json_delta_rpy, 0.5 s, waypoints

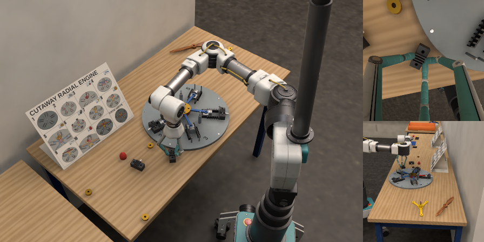R 474 -109 34, 0 0 -100, -97 -26 0, 16, tips 0 -28 200, 5 6 199, -4 6 198. Base. Camera 273 819 1346, 12 -64 -76, -99 -17 -1

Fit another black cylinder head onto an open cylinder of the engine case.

{"arm": {"position": {"x": -0.8, "y": -0.3, "z": 18.0}, "rotation": {"roll": 0.0, "pitch": 0.1, "yaw": -2.5}, "grip": 0.01, "thumb": {"thumb_x": 0.0, "thumb_y": 16.4, "thumb_z": -4.2}, "index": {"index_x": -13.8, "index_y": -11.0, "index_z": -7.0}, "middle": {"middle_x": 13.1, "middle_y": -11.4, "middle_z": -6.9}}}
